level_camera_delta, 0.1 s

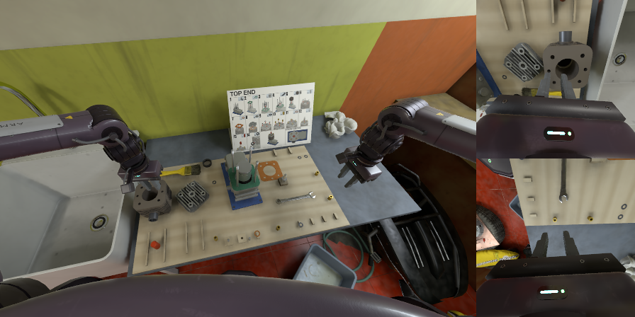R 382 551 330, 0 100 0, -26 0 97, 30. L -297 555 306, 0 100 0, -100 0 -7, 20. Base. Head 3 52. Camera 1493, 0 79 61, 100 0 0

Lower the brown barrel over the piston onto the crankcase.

R500500500500500500500 L476516496500488500500 B500500500 E500500
